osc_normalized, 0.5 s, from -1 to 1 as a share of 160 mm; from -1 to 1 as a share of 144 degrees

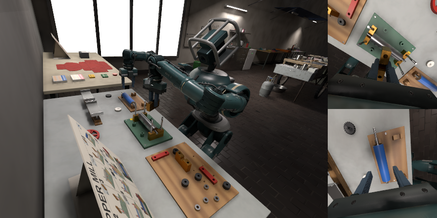R 391 -365 125, 0 -1 -100, -100 0 0, 58. L 404 -7 162, -1 0 -100, 39 -92 -1, 20. Base. Camera 790 593 522, -53 -70 -48, -82 56 11

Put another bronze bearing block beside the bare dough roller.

[0.000, 0.000, 0.000, 0.000, 0.000, 0.000, -0.06, 0.117, -0.542, 0.004, -0.002, -0.002, -0.143, 1.00, 0.000, 0.000, 0.000]
